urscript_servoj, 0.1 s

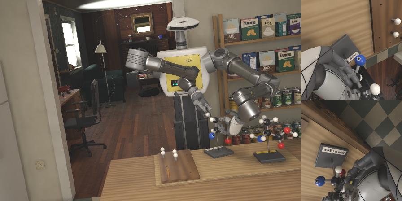R joints 100 20 -91 129 -140 67 141, 422 126 208, 88 39 -29, -43 35 -83, 13, tips 16 35 134, 26 65 135, 6 64 135, -11 47 60. L joints 55 45 -47 76 123 -112 74, 532 192 181, -87 -49 6, 2 9 100, 12, tips 16 -36 134, 25 -65 136, 7 -65 135, -11 -43 71. Torso joints 816. Base. Camera 2174 164 648, -97 -18 -19, -16 98 -12
servoj([1.7512, 0.3539, -1.5969, 2.2509, -2.4424, 1.1672, 2.4556]) # right
rq_move(224) # right
set_thumb([0.016, 0.035, 0.134]) # right
set_index([0.026, 0.065, 0.135]) # right
set_middle([0.006, 0.064, 0.135]) # right
set_ring([-0.011, 0.047, 0.060]) # right
servoj([0.9543, 0.7875, -0.8229, 1.3217, 2.1441, -1.9524, 1.2904]) # left
rq_move(224) # left
set_thumb([0.016, -0.036, 0.134]) # left
set_index([0.025, -0.065, 0.136]) # left
set_middle([0.007, -0.065, 0.135]) # left
set_ring([-0.011, -0.043, 0.071]) # left
set_torso([0.816])
set_base([0.000, 0.000, 0.0000])

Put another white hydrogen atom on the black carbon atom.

servoj([1.7545, 0.3368, -1.5985, 2.2618, -2.4845, 1.1951, 2.4508]) # right
rq_move(255) # right
set_thumb([0.017, 0.049, 0.130]) # right
set_index([0.025, 0.057, 0.133]) # right
set_middle([0.006, 0.059, 0.133]) # right
set_ring([-0.012, 0.047, 0.060]) # right
rq_move(226) # left
set_thumb([0.016, -0.036, 0.135]) # left
set_middle([0.007, -0.065, 0.136]) # left
set_ring([-0.011, -0.043, 0.072]) # left
set_base([0.000, 0.000, 0.0003])
